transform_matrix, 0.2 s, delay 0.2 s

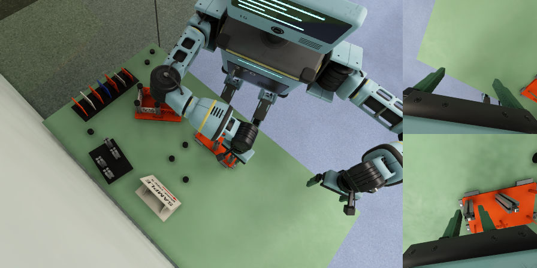R 434 46 64, 0 0 -100, -30 -95 0, 38. L 439 385 152, 0 0 -100, 0 -100 0, 110. Base. Camera 815 1 1028, -39 -10 -91, -42 90 8
right matrix: 0.954 -0.300 -0.002 0.434 -0.300 -0.954 0.000 0.046 -0.002 0.000 -1.000 0.064; gripper: 0.038
left matrix: 1.000 0.001 0.000 0.439 0.001 -1.000 -0.001 0.385 0.000 0.001 -1.000 0.152; gripper: 0.110
base: 0.000 0.000 0.000

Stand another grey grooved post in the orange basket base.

right matrix: 0.946 -0.323 0.021 0.459 -0.323 -0.946 -0.008 0.011 0.022 0.001 -1.000 0.116
left matrix: 1.000 0.001 0.001 0.439 0.001 -1.000 -0.001 0.385 0.001 0.001 -1.000 0.152
